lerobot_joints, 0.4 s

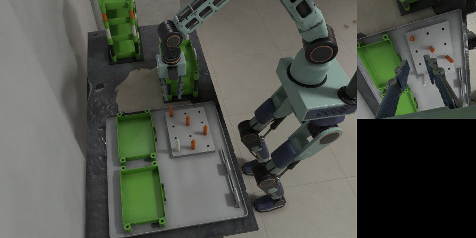R joints 16 34 21 94 -15 55 -80, 554 -12 210, 0 -1 -100, -100 0 0, 38. Torso joints 371. Base. Camera 653 800 1128, -9 -60 -80, -99 16 -1
{"j1.pos": 16.2, "j2.pos": 34.2, "j3.pos": 21.0, "j4.pos": 93.6, "j5.pos": -15.1, "j6.pos": 55.3, "j7.pos": -79.8, "grip.pos": 27, "t1.pos": 370.7, "forward.pos": 0.0, "left.pos": 0.0, "turn_left.pos": 0.0}

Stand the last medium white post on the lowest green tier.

{"j1.pos": 5.9, "j2.pos": 39.1, "j3.pos": 20.3, "j4.pos": 93.3, "j5.pos": -17.1, "j6.pos": 50.9, "j7.pos": -68.9, "grip.pos": 27, "t1.pos": 370.7, "forward.pos": 0.0, "left.pos": 0.0, "turn_left.pos": 0.0}
